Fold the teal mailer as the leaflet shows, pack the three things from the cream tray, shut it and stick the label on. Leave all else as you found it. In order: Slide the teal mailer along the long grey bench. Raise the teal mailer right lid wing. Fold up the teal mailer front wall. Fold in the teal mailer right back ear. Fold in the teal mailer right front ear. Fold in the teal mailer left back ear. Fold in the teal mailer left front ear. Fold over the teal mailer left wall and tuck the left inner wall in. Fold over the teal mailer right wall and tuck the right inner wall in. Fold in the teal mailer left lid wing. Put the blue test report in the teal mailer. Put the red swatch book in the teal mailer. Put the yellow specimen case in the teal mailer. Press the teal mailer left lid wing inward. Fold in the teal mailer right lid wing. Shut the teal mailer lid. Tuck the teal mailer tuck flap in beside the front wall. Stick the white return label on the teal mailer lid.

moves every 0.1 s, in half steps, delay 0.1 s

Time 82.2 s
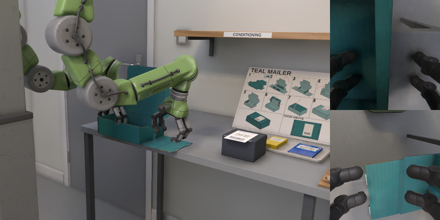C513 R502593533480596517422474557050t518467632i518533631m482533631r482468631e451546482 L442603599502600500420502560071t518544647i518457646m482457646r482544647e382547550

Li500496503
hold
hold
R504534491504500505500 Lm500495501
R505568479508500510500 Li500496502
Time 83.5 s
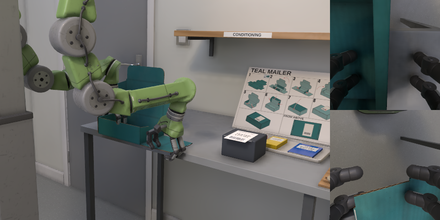C513 R496609535473594521424466556050t518467632i518533631m482532631r482468631e448549480 L442603600502600500420502560072t518544647i518456647m482456647r482544647e382546551

R504424537494500491500
R502424554491500489500 Li500494502m500494500
R493430568491500489500
R482436573491500489500
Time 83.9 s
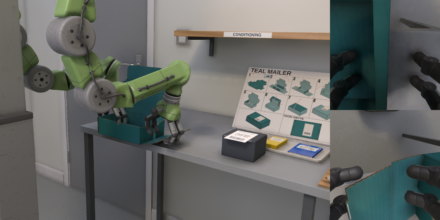C513 R495595541479596517423473557050t518467632i518533631m482532631r482467631e450547482 L442603600502600500420502560072t518544647i518456646m482456647r482544647e382546551

R471444575491498489500t501501499
R464454575492498490500
R458466573494500494500
R457478567497500498500
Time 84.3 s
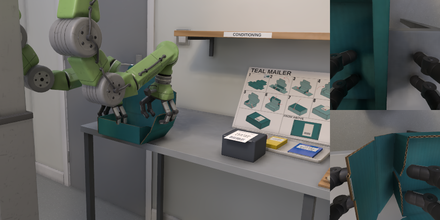C513 R490583556488599511420484558049t519467631i518533631m482532631r482467631e454544490 L442603600502600499420502560072t518544647i518456646m482456647r482544647e383546551

R460488555498500499500 Lm500494500
R466496543
R482502524r500502500 Li500494502
R500502507t499501500
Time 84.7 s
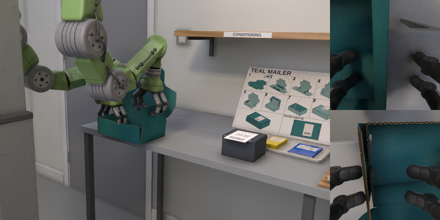C513 R481580567490599509420487559049t519468631i518533631m482532631r482467631e455543497 L442603600502600499420502560072t518544647i518456646m482454646r482544647e383546551

R531506480502500504500 Lm500497501
R558508460504500505500
R568514452507500507500t500499500 Lm500498501
R566518455508500510500 Lm500499501
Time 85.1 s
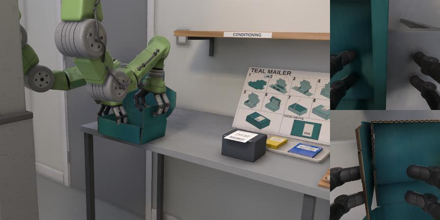C513 R486581564488599510421484559048t518468631i518533631m482532631r482468631e456543495 L442603600502600499420502560073t518544647i518455646m482453647r482544647e383546551

R557526461508500510500r500500499
R550532469508500510500r500499500 Lm500499501
R542542473506500509500 Lm500499501
R537542477504500508500 Lm500500501
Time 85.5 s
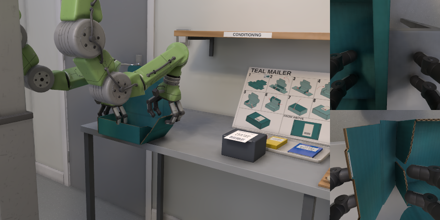C513 R497585555480597516422475557049t518467631i518533631m482532631r482468631e459544492 L442603600502600499420502560072t518544647i518456646m482454647r482544647e383546551

R527536482504500505500
R518524491502500504500 Li500493502
R508514496 Lm500501500
hold
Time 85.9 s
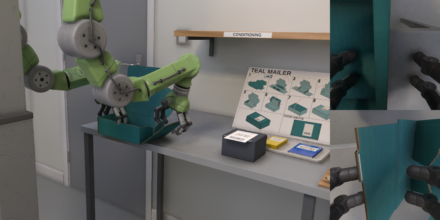C513 R503592551475595519423469556049t518467631i518533631m482532631r482468631e460546491 L442603599502600499420502561072t518544647i518456646m482454647r482544647e383546551

Li500492502
Lm500501500
R506494499 Lm500502500
R527466485499500497500
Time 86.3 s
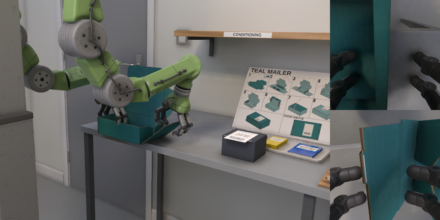C513 R503593551475595519423469556049t518467631i518533631m482532631r482468631e461546491 L442603599502600499420502561072t518544647i518456646m482454646r482544647e383546551

R553440468498500496500
R573444453498500499500 Lm500503501
R579472447501500503500 Li500491502
R566528455503500507500
